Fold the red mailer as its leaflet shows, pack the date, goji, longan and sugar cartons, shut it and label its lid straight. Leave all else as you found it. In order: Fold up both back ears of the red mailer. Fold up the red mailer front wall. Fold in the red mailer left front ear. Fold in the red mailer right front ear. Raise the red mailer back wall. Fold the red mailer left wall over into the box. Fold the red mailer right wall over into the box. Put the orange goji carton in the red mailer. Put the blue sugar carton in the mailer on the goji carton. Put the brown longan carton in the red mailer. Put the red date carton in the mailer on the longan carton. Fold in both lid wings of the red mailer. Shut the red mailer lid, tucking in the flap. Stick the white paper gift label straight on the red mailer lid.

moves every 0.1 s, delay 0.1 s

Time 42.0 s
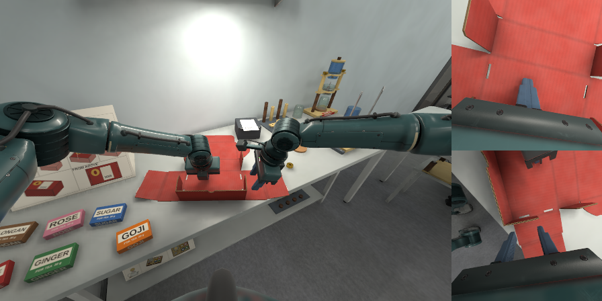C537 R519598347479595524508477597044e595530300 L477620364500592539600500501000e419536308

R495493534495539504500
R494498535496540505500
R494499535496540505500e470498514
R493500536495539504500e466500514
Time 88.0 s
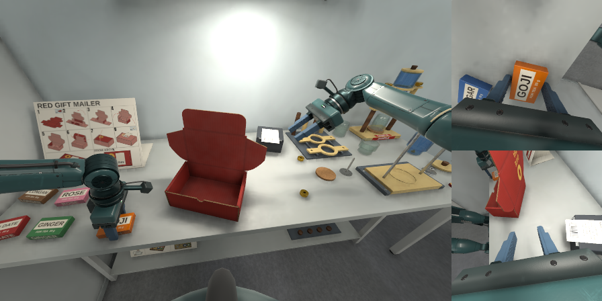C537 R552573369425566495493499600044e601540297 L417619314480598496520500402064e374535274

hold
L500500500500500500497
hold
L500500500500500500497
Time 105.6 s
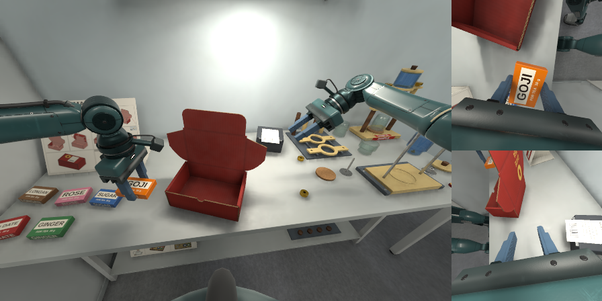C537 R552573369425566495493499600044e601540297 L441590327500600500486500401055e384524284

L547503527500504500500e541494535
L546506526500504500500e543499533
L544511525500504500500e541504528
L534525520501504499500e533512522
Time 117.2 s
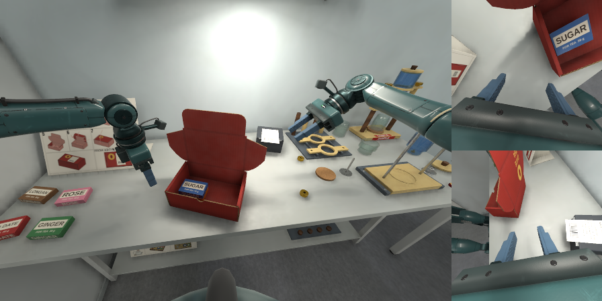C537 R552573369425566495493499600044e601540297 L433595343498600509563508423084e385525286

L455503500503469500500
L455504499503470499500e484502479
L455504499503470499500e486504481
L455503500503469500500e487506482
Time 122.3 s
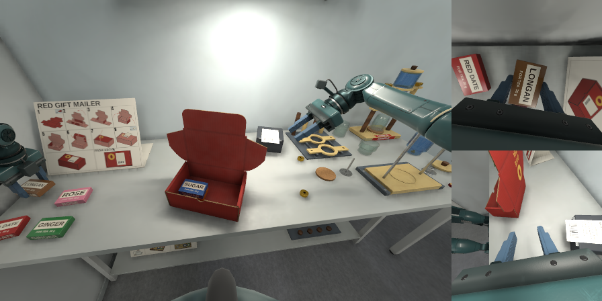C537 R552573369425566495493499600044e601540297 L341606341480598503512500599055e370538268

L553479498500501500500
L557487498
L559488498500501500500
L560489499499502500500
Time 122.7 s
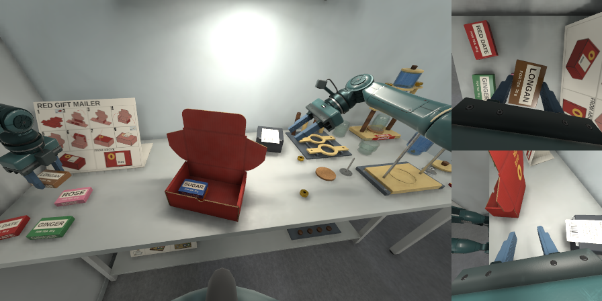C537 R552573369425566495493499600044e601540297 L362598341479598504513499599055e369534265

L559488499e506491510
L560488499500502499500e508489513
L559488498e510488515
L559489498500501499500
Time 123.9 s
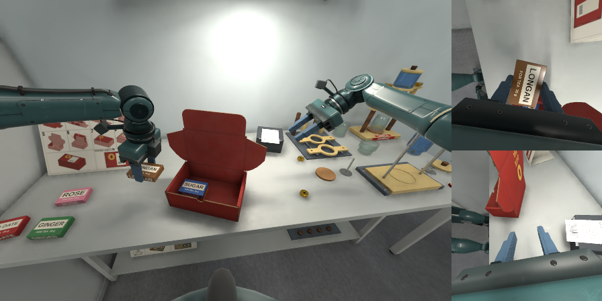C537 R552573369425567495493499600044e601540297 L443589339479598505520500598055e395521293

L559502499500501499500e541498525
L559503498500502499500e545499523
L561502498e549500521
L560502499500501500500e550503518
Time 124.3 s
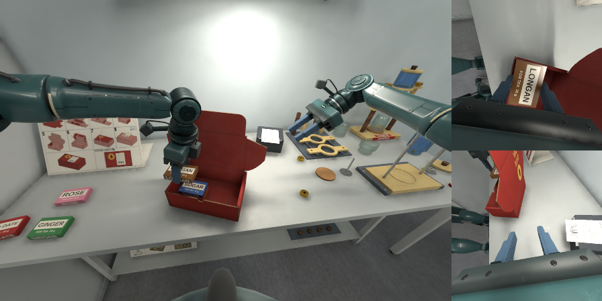C537 R552573369425567495493499600044e601540297 L466590338480598505522500598055e409520301

L558505499500502500500e550505514
L549520499e544512511
L537536499e536522510
L520550500e522528508
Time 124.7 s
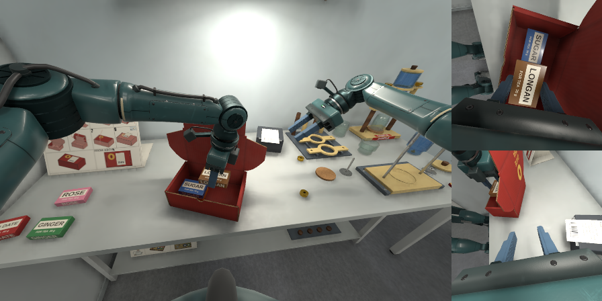C537 R552573369425566495493499600044e601540297 L490596338480598505523500597055e431523308

L506554501e512529506
L500540501e503522503
L499521500e500510501
L499512500
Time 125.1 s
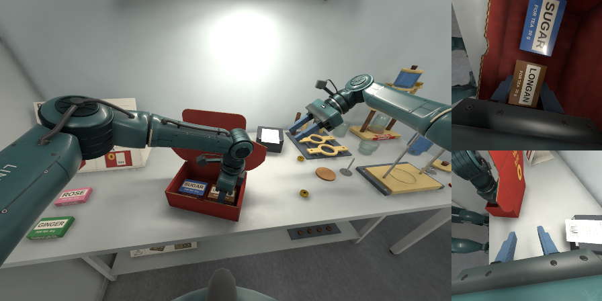C537 R552573369425566495493499600044e601540297 L493616338480598505523500597055e438535310

L500510500500501500513
L500506500
hold
L499500500
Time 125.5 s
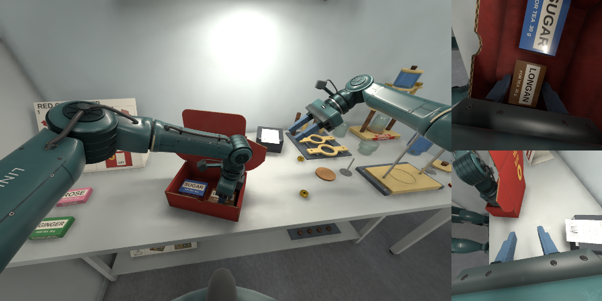C537 R552573369425566495493499600044e601540297 L493619338480598505524500597068e439537310

hold
hold
hold
L500475500
L499450500500499500516
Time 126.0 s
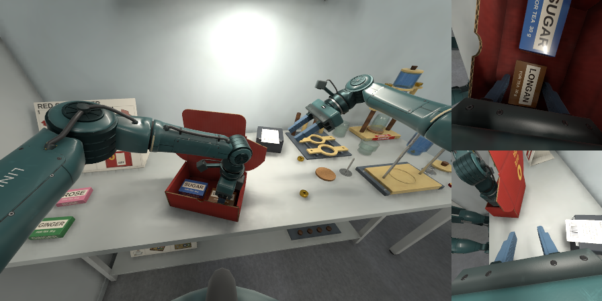C537 R552573369425566495493499600044e601540297 L493618337480598505524500597068e438535310

L493443498500498499500
L483451496500497500500e479470492
L465469494500496500500e466476490
L450489491500495500500
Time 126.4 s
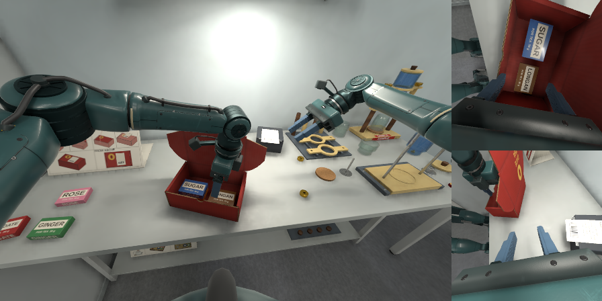C537 R552573369425566495493499600044e601540297 L488595337480598505521499598084e428522307

L442500490500494500500
L442503491500494501500
L444504491499494501500e453499479
L443504490499494500500e454500475
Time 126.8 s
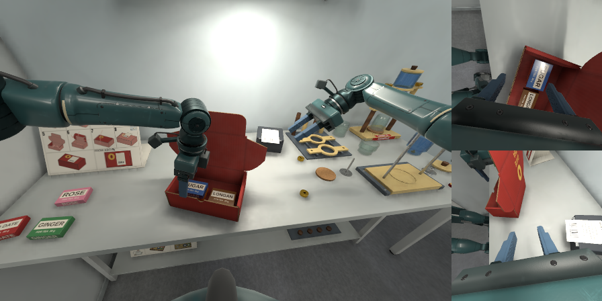C537 R552573369425566495493499600044e601540297 L466594333480598504514499599084e410522302

L443503490500495500500e454503472
L443504490500495500500e457505469
L443504490500494501500e461506467
L443504490500494501500e462510464
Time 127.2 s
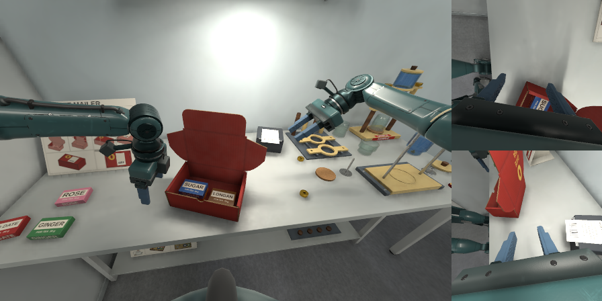C537 R552573369425566495493499600044e601540297 L441596328480598502505499600084e390523289

L442503490500494500500e466510462
L442504490499494500500
L443504490499494501500
L442503491500494501500
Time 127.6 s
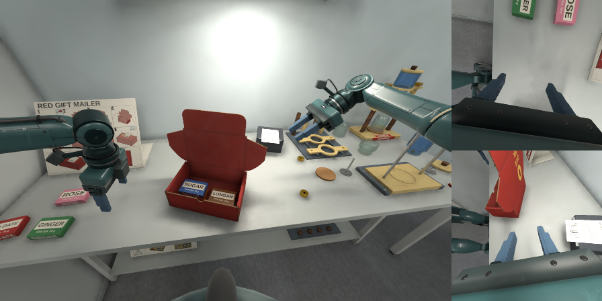C537 R552573369425566495493499600044e601540297 L412598323480598499495500600084e371529268

L443503491500495501500
L442504490500495501500
L443504490500494500500
L443503490500494500500
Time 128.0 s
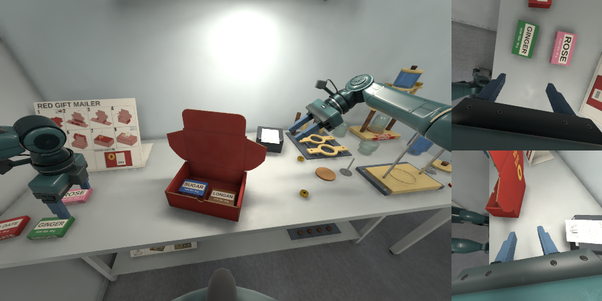C537 R552573369425566495493499600044e601540297 L387599319480598498487500599084e364536252

L443504490500494501500
L444504490500494501500
L443503490500494500500
L443503490500495500500
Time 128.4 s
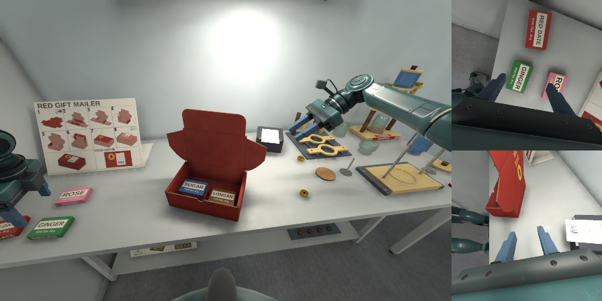C537 R552573369425566495493499600044e601540297 L365601315480598496479500598084e362540244

L443504491500495501500
L447504491500495501500
L467502494
hold
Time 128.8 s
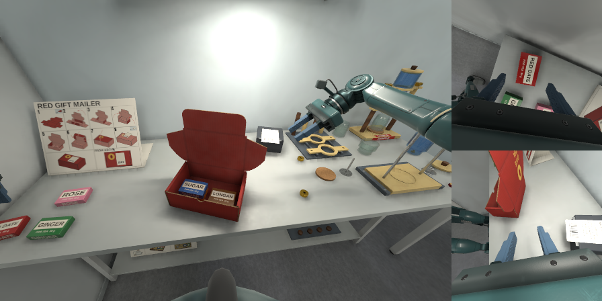C537 R552573369425566495493499600044e601540297 L340602310481598494471500596084e362542240

L500499501500499501500
hold
hold
L501513502500500500497
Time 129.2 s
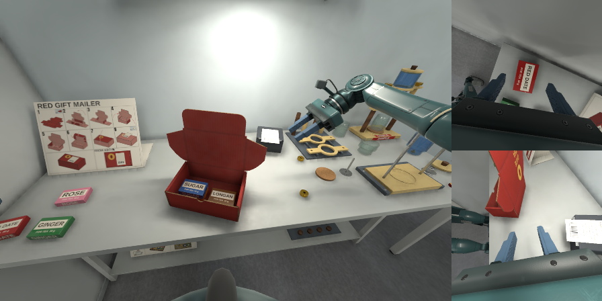C537 R552573369425566495493499600044e601540297 L338602310480598494470500595084e362542240

L501527503
L500532502500500500497
L500530501
L500523501501500500497
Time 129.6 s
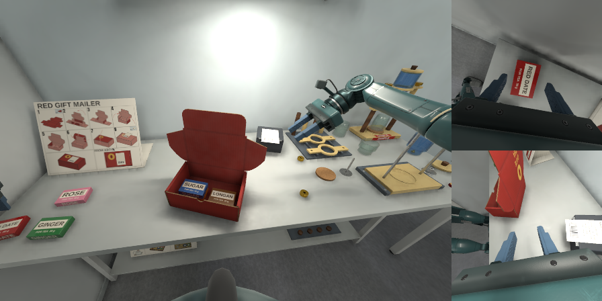C537 R552573369425566495493499600044e601540297 L338612311480598494469500595078e362543242

L500516500
L500508500500500500496
hold
hold
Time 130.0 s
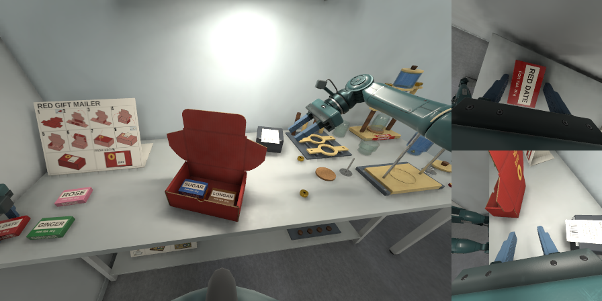C537 R552573369425566495493499600044e601540297 L338619311480598494469500595071e362543244

L501499500500500500497
hold
L500500500500500500497
hold
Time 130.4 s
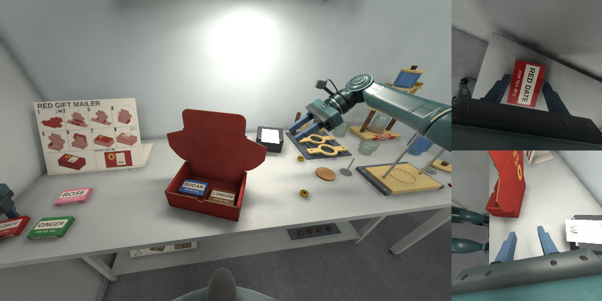C537 R552573369425566495493499600044e601540297 L338619311480598494469500595065e362543244

L500500500500500500497
hold
L500500500500500500497
hold
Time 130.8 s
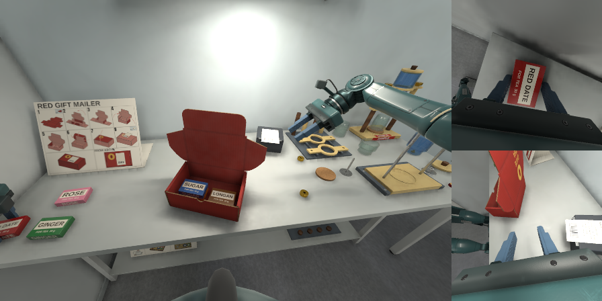C537 R552573369425566495493499600044e601540297 L338619311480598494469500595062e362543244

L500500500500500500497
hold
L500500500500500500497
hold
hold
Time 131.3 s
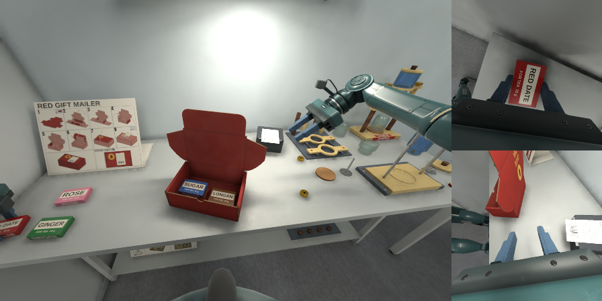C537 R552573369425566495493499600044e601540297 L338619311480598494469500595055e362543244

L500500500500500500497
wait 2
L500490500
L502479501
L511466502500502500500
L523459503500503500500
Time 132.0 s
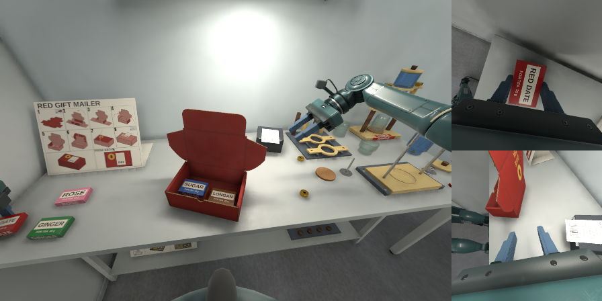C537 R552573369425566495493499600044e601540297 L339613311480598494470500595055e362543242

L538466506500504500500
L550479509500505500500
L556487510500505500500
L557489509500505500500
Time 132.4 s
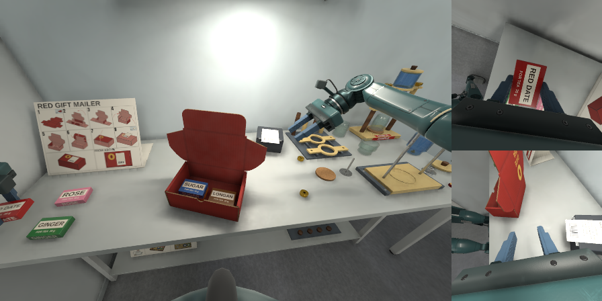C537 R552573369425566495493499600044e601540297 L357600314479598496476499597055e362541242

L557489509499506499500e504490519
L557488510499506499500e505487524
L556488510500506500500e507486527
L556489510500506500500e509485529
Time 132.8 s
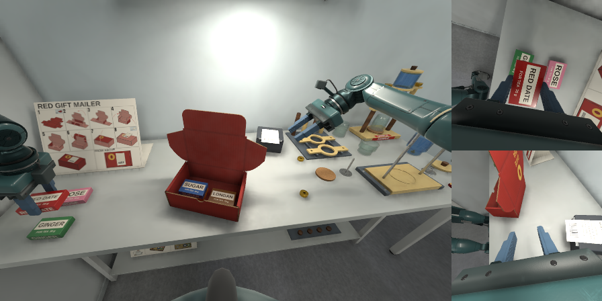C537 R552573369425566495493499600044e601540297 L379596318479598497484500599055e364538249

L556489510500505499500
L556489509500505499500
L557490509500506499500
L557492510500506500500
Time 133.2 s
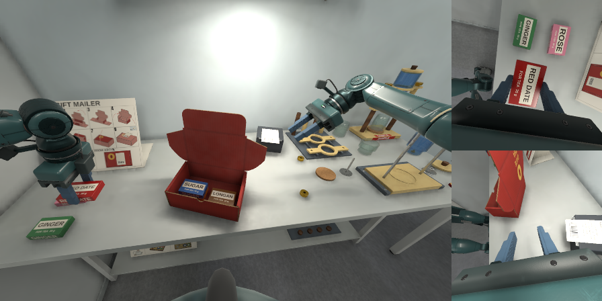C537 R552573369425566495493499600044e601540297 L403590322479598499492499600055e369532264

L557496510500506500500e528485540
L557500510500506499500e531488539
L557501510500506499500e535491538
L558502510500506499500e539493537
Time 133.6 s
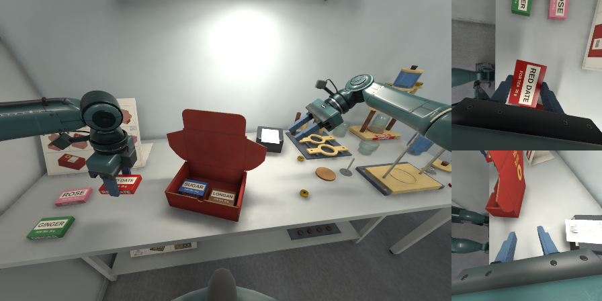C537 R552573369425567495493499600044e601540297 L432589327479598501502499600055e385525285

L558502510500506500500e542495535
L558502510500506500500e545498533
L558502510500505499500e547499529
L557503509500505499500e547499524
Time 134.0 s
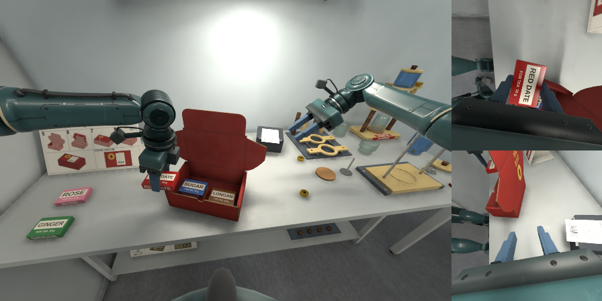C537 R552573369425566495493499600044e601540297 L457589332479598503511500599055e404524300

L557502510500506500500
L557504510500506500500
L553512509501506499500
L546523508501506499500
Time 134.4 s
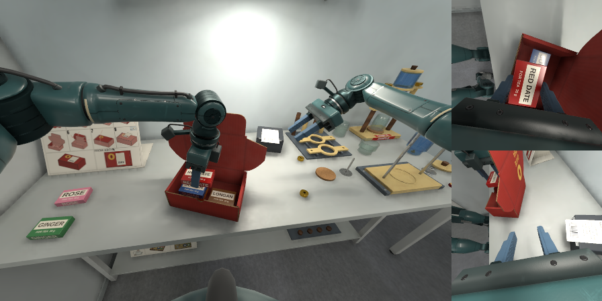C537 R552573369425567495493499600044e601540297 L482591336479598504520500598055e427526308

L528539506e529519507
L511549503
L502538502
L500521500
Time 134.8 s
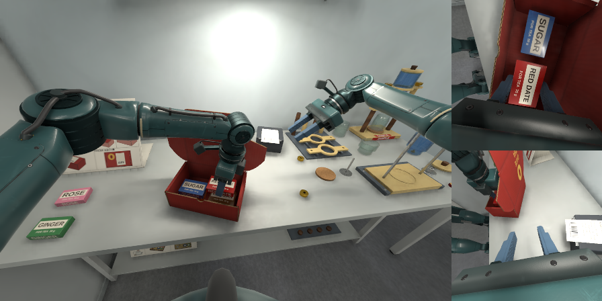C537 R552573369425567495493499600044e601540297 L493608338480598505524500597055e436535310

L499511500
L499510500500501500513
L499507501
L500502500500500500500
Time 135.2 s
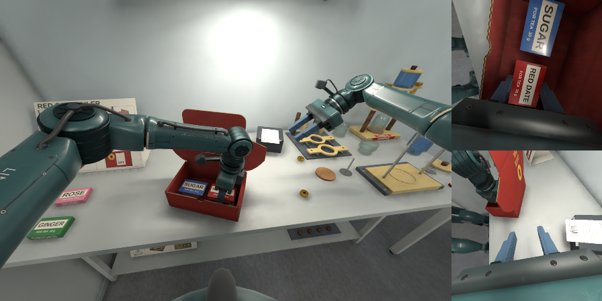C537 R552573369425566495493499600044e601540297 L493614338480598505524500597063e436538311

L500500500
hold
hold
L499474500
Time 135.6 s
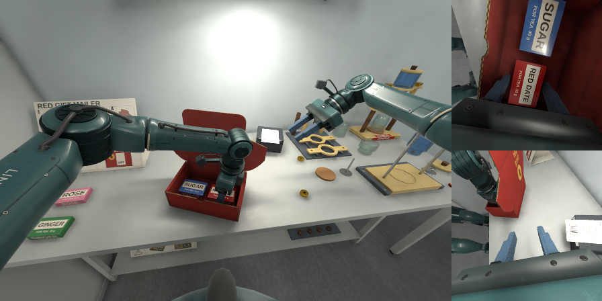C537 R552573369425566495493499600044e601540297 L493614338480598505524500597068e436538311

L499450500500502500497
L496452501502513500500e489471495
L494468501503524500497e486478495
L490477504503530500500e480483494
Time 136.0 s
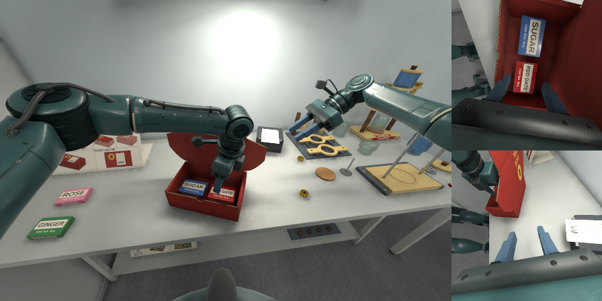C537 R552573369425566495493499600044e601540297 L491596338482598512542497591062e431527309

L488481505503531500497e477488494
L485484505504531500500
L483486506504531500497
L481488507504532501500
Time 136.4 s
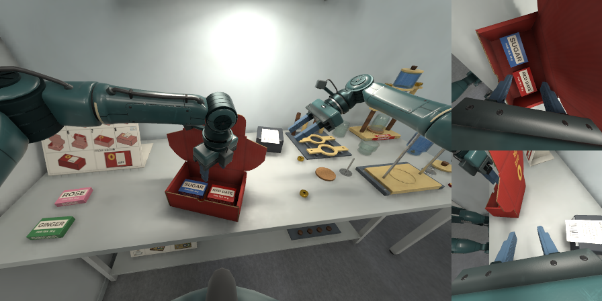C537 R552573369425566495493499600044e601540297 L486589340490597522575493566056e423524307

L482489507504531500497
L481489507503531500500
L481490508503531500497e470500486
L481490507504531500500
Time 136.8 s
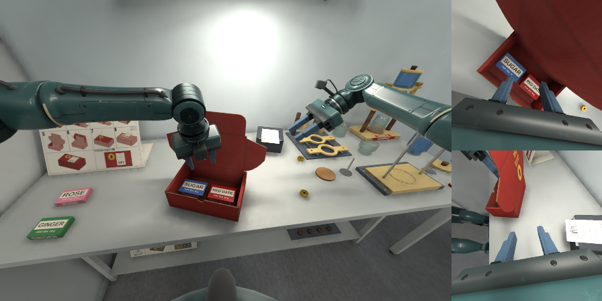C537 R552573369425566495493499600044e601540297 L477583344504595530598490518050e405524300

L481489507504532501497
L481490507504532501500
L481490508504531500497
L481490507503531500500
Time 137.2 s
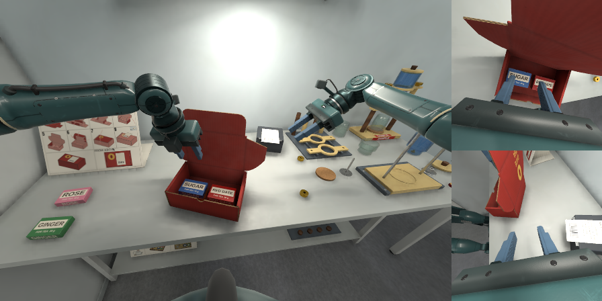C537 R552573369425566495493499600044e601540297 L468579347519593530595490470044e393527293

L481489507503531500500e483505487
L481489507504532500500
L481489507504532500500
L481490507504532501500
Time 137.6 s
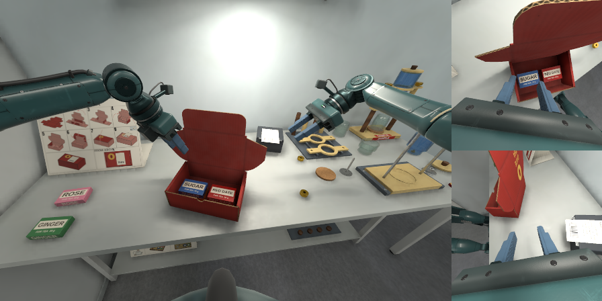C537 R552573369425566495493499600044e601540297 L460574350532592522570492429044e386530288

L481490508504532501500
L481490507504532500500
L481490507504532500500e502501502
L482490507504531500500
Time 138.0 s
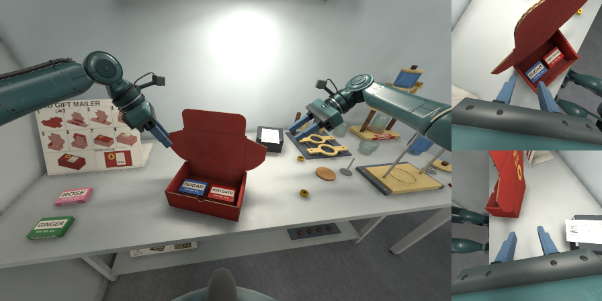C537 R552573369425566495493499600044e601540297 L453570353540591511535496406044e385532288

L483490507504529500500
L489494504503519500500
hold
hold
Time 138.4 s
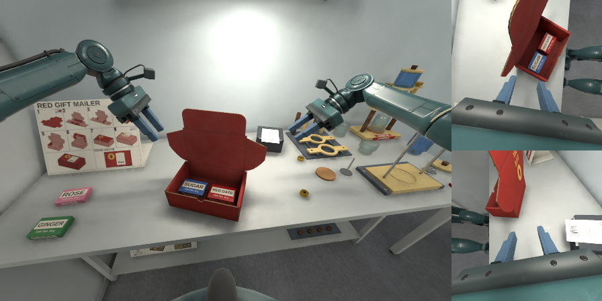C537 R552573369425566495493499600044e601539297 L447566355543590501501500400044e388532290

hold
hold
B499503497
B498509493
B498515488
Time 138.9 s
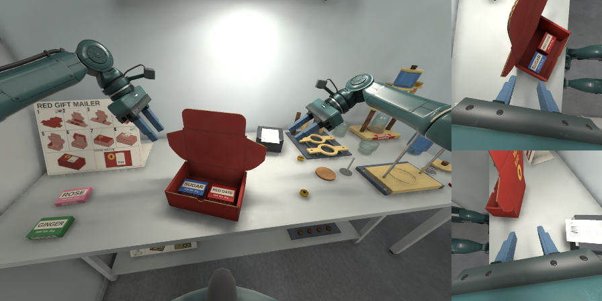C537 R552573369425566495493499600044e600539296 L447566355542591501502501400044e387532290

B497520483
B496525478
B495529475
B495532473
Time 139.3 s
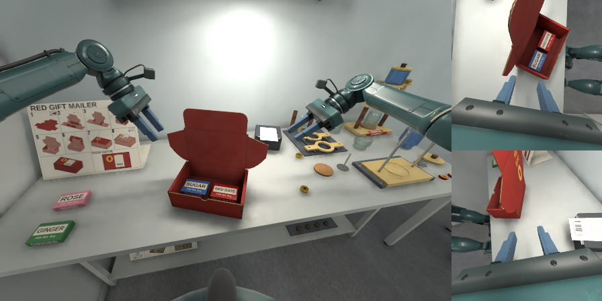C537 R552573369425566495493499600044e600540295 L447566355542591501502501400044e387532291

B495534471
B495535471
B494535471
B495533472
